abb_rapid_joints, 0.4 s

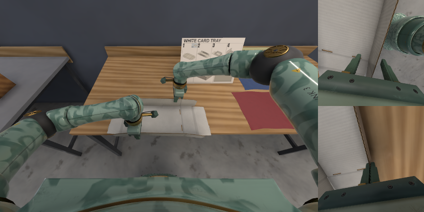R joints 97 13 -124 69 125 -69 -19, 547 -101 64, -1 2 -100, 100 -2 -1, 2. L joints 59 32 -79 119 98 -119 33, 346 102 64, -1 1 -100, -100 0 1, 58. Torso joints 345. Base. Head 0 54. Camera 136 0 571, 58 0 -81, 0 -100 0
T_ROB_R: MoveAbsJ [97.5,12.5,-123.9,68.7,124.7,-68.8,-19.0], vmax, fine, tool0;
T_ROB_R: g_MoveTo 1.7;
T_ROB_L: MoveAbsJ [58.7,32.0,-79.3,119.4,98.0,-119.3,32.9], vmax, fine, tool0;
T_ROB_L: g_MoveTo 58.1;
Set_torso [345.1];
Set_base [0.0,0.0,0.0];
Set_head [0.1,54.3];

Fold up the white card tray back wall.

T_ROB_R: MoveAbsJ [97.8,12.6,-124.4,69.8,123.4,-67.7,-18.1], vmax, fine, tool0;
T_ROB_R: g_MoveTo 0.2;
T_ROB_L: MoveAbsJ [59.3,32.1,-79.3,119.9,98.8,-119.5,33.3], vmax, fine, tool0;
T_ROB_L: g_MoveTo 61.1;
Set_base [0.0,-0.1,0.0];
